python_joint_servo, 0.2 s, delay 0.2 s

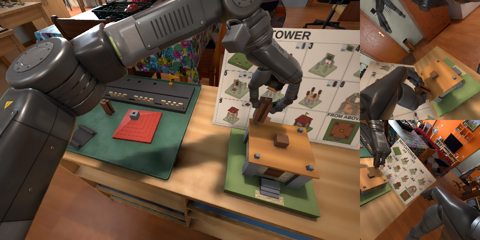R joints 150 81 -77 100 -79 104 -169, 429 -431 307, 0 0 -100, 98 22 0, 96, tips 15 -12 123, 21 106 124, 4 106 125, -13 107 122, -28 104 102. L joints 122 7 -82 70 120 -72 -36, 535 -120 173, 0 -2 -100, 18 98 -2, 19, tips 15 -30 124, 24 -65 125, 6 -64 125, -10 -39 58, -22 -42 51. Torso joints 87. Base. Camera 251 14 419, 65 16 -74, 17 -98 -6
right.servo_j([2.622, 1.415, -1.352, 1.743, -1.378, 1.814, -2.949])
right.gripper.move(0.096)
right.move_thumb(0.015, -0.012, 0.123)
right.move_index(0.021, 0.106, 0.124)
right.move_middle(0.004, 0.106, 0.125)
right.move_ring(-0.013, 0.107, 0.122)
right.move_little(-0.028, 0.104, 0.102)
left.servo_j([2.130, 0.124, -1.423, 1.222, 2.103, -1.256, -0.634])
left.gripper.move(0.019)
left.move_thumb(0.015, -0.030, 0.124)
left.move_index(0.024, -0.065, 0.125)
left.move_middle(0.006, -0.064, 0.125)
left.move_ring(-0.010, -0.039, 0.058)
left.move_little(-0.022, -0.042, 0.051)
torso.move(0.087)
base.move(0.000, 0.000, 0.000)

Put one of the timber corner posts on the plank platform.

left.servo_j([2.115, 0.130, -1.430, 1.243, 2.088, -1.237, -0.624])
left.gripper.move(0.004)
left.move_thumb(0.016, -0.047, 0.119)
left.move_index(0.023, -0.057, 0.123)
left.move_middle(0.005, -0.055, 0.122)
left.move_little(-0.021, -0.042, 0.051)
